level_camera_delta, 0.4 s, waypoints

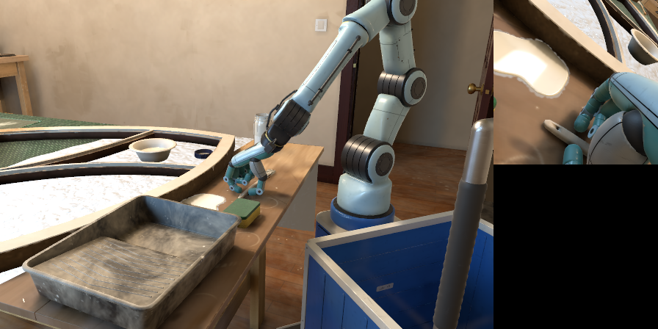R -3 476 1069, 0 100 0, -91 0 41, 9, tips 20 36 128, 21 75 130, 8 52 89, -12 48 78, -25 47 71. Camera 1251, 0 34 94, 100 0 0

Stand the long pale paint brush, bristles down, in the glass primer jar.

R501501500500500500494t500503500i501492500m500500500r500500499l501500501
